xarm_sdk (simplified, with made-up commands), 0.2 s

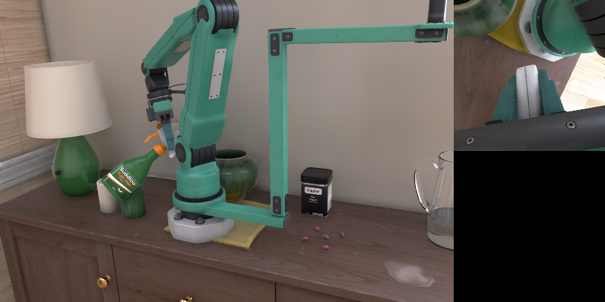R 61 114 1001, -14 -25 -96, -79 -56 26, 24. Camera -885 -524 1332, 86 42 -30, 43 -90 -5
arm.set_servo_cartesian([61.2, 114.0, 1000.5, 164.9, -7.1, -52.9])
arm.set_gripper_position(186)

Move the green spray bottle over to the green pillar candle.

arm.set_servo_cartesian([64.7, 105.6, 1004.9, 163.4, -9.5, -60.5])
arm.set_gripper_position(1)
